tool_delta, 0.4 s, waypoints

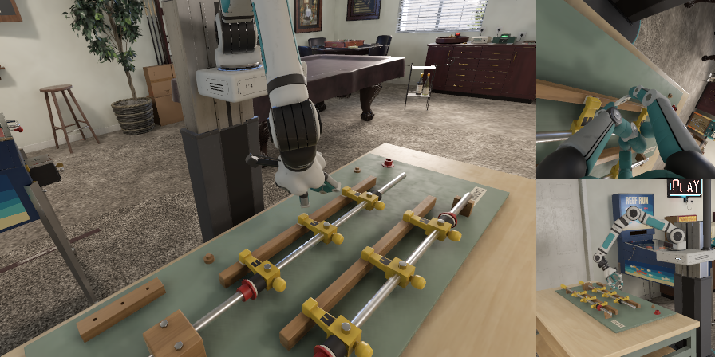R 61 346 581, 11 81 57, 93 -29 23, 39, tips 0 28 99, 21 -8 152, 16 22 109, -16 22 108, -21 -7 152. Base. Camera 452, -3 47 88, 100 6 0

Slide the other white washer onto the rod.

R507576530533504500499t500500500i491501497m500500500r500500500l509501497 B500500500
